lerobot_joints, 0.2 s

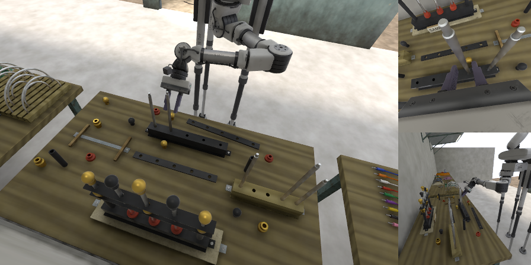R joints -53 92 90 135 134 83 -86, 730 -87 992, 71 0 -71, 0 -100 1, 33. Torso joints 667. Base. Camera 1247 164 1556, -61 -15 -78, -30 95 5
{"j1.pos": -52.7, "j2.pos": 92.0, "j3.pos": 90.3, "j4.pos": 134.6, "j5.pos": 133.7, "j6.pos": 83.1, "j7.pos": -85.8, "grip.pos": 30, "t1.pos": 666.6, "forward.pos": 0.0, "left.pos": 0.0, "turn_left.pos": 0.0}

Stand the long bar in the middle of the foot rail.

{"j1.pos": -55.5, "j2.pos": 92.8, "j3.pos": 88.9, "j4.pos": 139.0, "j5.pos": 132.4, "j6.pos": 84.4, "j7.pos": -86.8, "grip.pos": 30, "t1.pos": 665.2, "forward.pos": 0.0, "left.pos": 0.2, "turn_left.pos": 0.0}
